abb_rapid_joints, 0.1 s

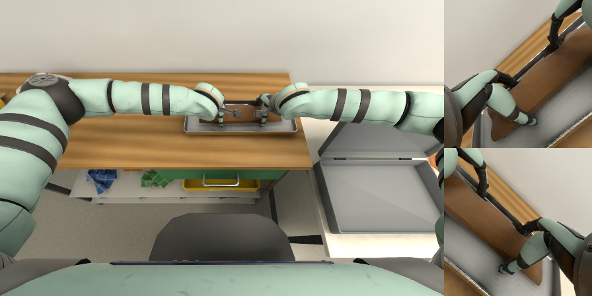R joints 69 57 -78 111 55 -68 103, 520 -134 867, 2 14 -99, 100 6 3, 70, tips 13 -2 104, 18 80 105, 4 81 105. L joints 79 35 -83 100 58 -80 118, 520 -1 867, 2 -14 -99, -100 4 -3, 70, tips 13 2 105, 17 -81 106, 4 -81 105. Torso joints 248. Base. Head 0 55. Camera 126 -1 1354, 47 0 -88, 0 -100 0
T_ROB_R: MoveAbsJ [69.3,57.3,-77.9,110.8,54.5,-67.6,102.9], vmax, fine, tool0;
T_ROB_R: g_MoveTo 70.1;
T_ROB_R: Set_thumb [12.7,-2.2,104.3];
T_ROB_R: Set_index [17.8,80.4,104.7];
T_ROB_R: Set_middle [4.0,80.7,105.0];
T_ROB_L: MoveAbsJ [79.1,34.7,-83.3,99.7,58.2,-79.5,118.4], vmax, fine, tool0;
T_ROB_L: g_MoveTo 70.4;
T_ROB_L: Set_thumb [12.7,2.4,104.5];
T_ROB_L: Set_index [17.4,-80.5,105.5];
T_ROB_L: Set_middle [3.9,-80.7,105.4];
Set_torso [247.6];
Set_base [0.0,0.0,0.0];
Set_head [-0.1,55.0];

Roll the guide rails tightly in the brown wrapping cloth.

T_ROB_R: MoveAbsJ [69.2,57.4,-77.9,111.0,54.6,-67.5,102.9], vmax, fine, tool0;
T_ROB_R: g_MoveTo 60.4;
T_ROB_R: Set_thumb [12.7,7.1,105.4];
T_ROB_R: Set_index [17.8,74.4,105.8];
T_ROB_R: Set_middle [3.0,77.1,105.5];
T_ROB_L: MoveAbsJ [79.1,34.7,-83.3,99.6,58.4,-79.4,118.2], vmax, fine, tool0;
T_ROB_L: g_MoveTo 60.2;
T_ROB_L: Set_thumb [12.7,-8.3,105.5];
T_ROB_L: Set_index [17.7,-74.3,106.0];
T_ROB_L: Set_middle [3.9,-76.6,105.4];
Set_head [-0.3,55.0];
